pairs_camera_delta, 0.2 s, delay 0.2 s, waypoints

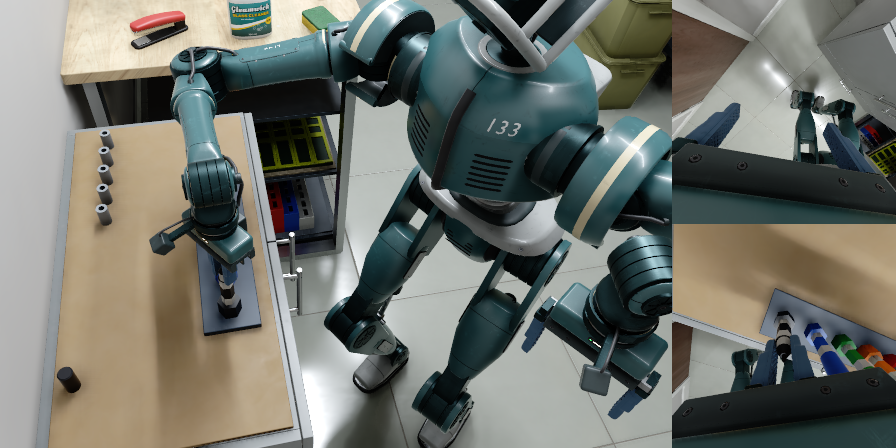R -181 78 970, -5 64 77, -74 -54 40, 18. L 288 182 727, -4 64 77, -71 -56 42, 110. Base. Camera 939, 4 -64 -77

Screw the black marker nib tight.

R: position x=+0 y=+0 z=+0 rotation rx=-2.7 ry=+35.7 rz=+42.8 grip=-6 | L: position x=+0 y=+0 z=+0 | base forward=+0 left=+0 turn_left=+0.0
